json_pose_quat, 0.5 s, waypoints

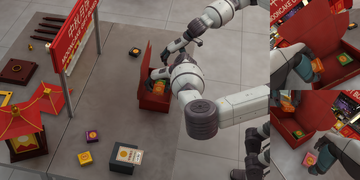R 624 -264 869, 0 0 -100, 95 32 0, 75, tips 21 10 153, 30 105 155, 5 105 155. L 669 23 926, 1 1 -100, -100 1 -1, 53, tips 21 -21 153, 30 -95 155, 6 -95 154. Base. Camera 538 1250 2246, 14 -66 -74, -98 -21 0
{"right": {"position": [0.624, -0.264, 0.869], "rotation": [0.002, -0.585, -0.811, 0.001], "gripper": 0.075, "thumb": [0.021, 0.010, 0.153], "index": [0.030, 0.105, 0.155], "middle": [0.005, 0.105, 0.155]}, "left": {"position": [0.669, 0.023, 0.926], "rotation": [0.004, -0.705, 0.710, 0.000], "gripper": 0.053, "thumb": [0.021, -0.021, 0.153], "index": [0.030, -0.095, 0.155], "middle": [0.006, -0.095, 0.154]}, "base": [0.000, 0.000, 0.000]}

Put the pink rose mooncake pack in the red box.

{"right": {"position": [0.623, -0.263, 0.827], "rotation": [0.002, -0.588, -0.809, 0.001], "gripper": 0.052, "thumb": [0.022, 0.020, 0.153], "index": [0.030, 0.096, 0.155], "middle": [0.005, 0.096, 0.155]}, "left": {"position": [0.678, 0.023, 0.854], "gripper": 0.038, "thumb": [0.022, -0.029, 0.152], "index": [0.030, -0.089, 0.154], "middle": [0.006, -0.092, 0.154]}}
